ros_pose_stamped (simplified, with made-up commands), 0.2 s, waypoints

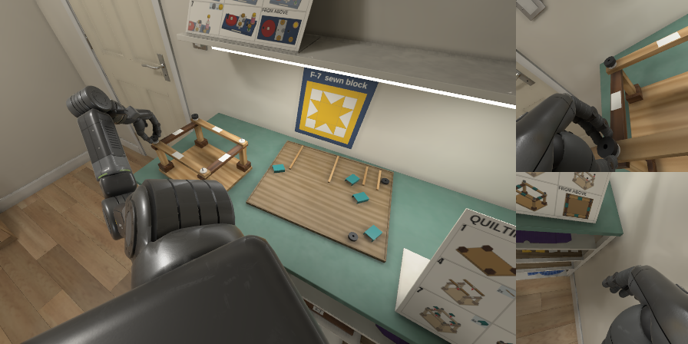R 276 -376 204, -25 4 -97, 95 -16 -26, 96, tips 15 -12 123, 21 106 124, 4 106 125, -13 107 122, -28 104 102. L -19 782 174, 9 4 -99, -69 -71 -9, 20, tips 15 -29 124, 24 -63 126, 6 -63 125, -10 -42 56, -22 -42 51. Base. Head 62 46. Camera 26 72 619, 33 61 -72, 88 -47 0
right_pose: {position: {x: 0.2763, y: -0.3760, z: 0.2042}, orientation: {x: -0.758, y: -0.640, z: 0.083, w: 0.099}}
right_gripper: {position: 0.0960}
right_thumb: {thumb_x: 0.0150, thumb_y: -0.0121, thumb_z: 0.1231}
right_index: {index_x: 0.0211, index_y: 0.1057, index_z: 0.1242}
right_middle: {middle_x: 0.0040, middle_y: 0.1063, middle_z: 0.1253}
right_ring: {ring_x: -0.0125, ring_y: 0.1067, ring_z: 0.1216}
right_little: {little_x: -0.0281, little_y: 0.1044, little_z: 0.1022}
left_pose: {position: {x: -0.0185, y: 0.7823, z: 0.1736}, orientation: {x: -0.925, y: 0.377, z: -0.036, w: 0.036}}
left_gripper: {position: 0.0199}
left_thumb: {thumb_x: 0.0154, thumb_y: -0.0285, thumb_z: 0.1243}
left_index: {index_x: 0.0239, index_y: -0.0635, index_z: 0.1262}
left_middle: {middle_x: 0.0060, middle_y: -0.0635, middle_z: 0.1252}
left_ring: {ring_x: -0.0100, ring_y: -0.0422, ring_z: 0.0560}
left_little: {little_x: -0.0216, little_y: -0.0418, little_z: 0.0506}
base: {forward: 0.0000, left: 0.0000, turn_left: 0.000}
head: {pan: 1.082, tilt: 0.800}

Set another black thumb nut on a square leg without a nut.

right_pose: {position: {x: 0.2766, y: -0.3762, z: 0.2041}, orientation: {x: -0.758, y: -0.640, z: 0.083, w: 0.099}}
left_pose: {position: {x: -0.0181, y: 0.7829, z: 0.1735}, orientation: {x: -0.834, y: 0.550, z: -0.044, w: 0.032}}
left_gripper: {position: 0.0050}
left_thumb: {thumb_x: 0.0171, thumb_y: -0.0433, thumb_z: 0.1203}
left_index: {index_x: 0.0224, index_y: -0.0543, index_z: 0.1236}
left_middle: {middle_x: 0.0060, middle_y: -0.0578, middle_z: 0.1232}
left_ring: {ring_x: -0.0102, ring_y: -0.0424, ring_z: 0.0558}
left_little: {little_x: -0.0212, little_y: -0.0418, little_z: 0.0506}
base: {forward: 0.0000, left: 0.0001, turn_left: 0.000}
